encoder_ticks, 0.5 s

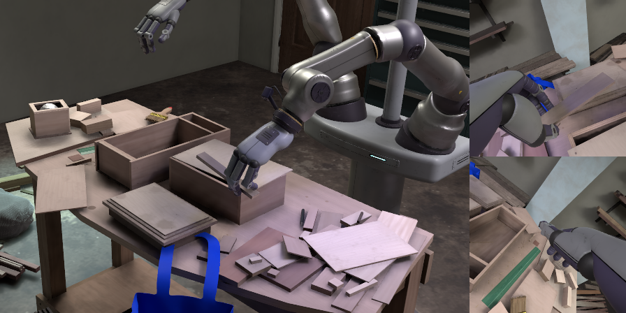R joints 8 9 99 -20 30 -1, 520 -411 243, 6 0 -100, 100 -1 6, 0, tips 71 105 88, 27 98 125, 6 103 133, -16 97 127. L joints -11 54 61 -27 30 33, 751 138 120, 4 -26 -96, -100 -8 -2, 23, tips 15 -33 137, 24 -72 138, 6 -72 139, -11 -44 122. Camera 1684 1038 790, -64 -64 -42, -72 70 4
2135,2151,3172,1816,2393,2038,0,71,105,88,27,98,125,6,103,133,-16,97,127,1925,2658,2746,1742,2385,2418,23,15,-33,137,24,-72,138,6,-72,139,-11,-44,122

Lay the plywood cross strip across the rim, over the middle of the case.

2134,2151,3172,1815,2393,2039,0,71,105,87,27,98,125,5,102,133,-16,96,127,1828,2658,2797,1573,2422,2593,8,16,-38,136,24,-69,137,5,-69,138,-11,-44,122
